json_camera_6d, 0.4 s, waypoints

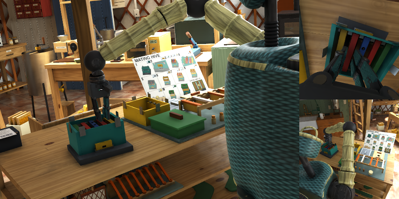R -197 66 1664, 10 95 28, -90 21 -39, 22. Base. Camera 654, -10 -95 -28
{"arm": {"position": [-0.197, 0.066, 1.664], "rotation": [0.428, 0.213, -0.878, -0.898, 0.209, -0.387], "gripper": 0.022}, "base": [0.000, 0.000, 0.000]}

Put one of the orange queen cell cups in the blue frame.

{"arm": {"position": [-0.132, 0.020, 1.670], "rotation": [0.452, 0.210, -0.867, -0.887, 0.213, -0.410], "gripper": 0.028}, "base": [0.000, 0.000, 0.000]}
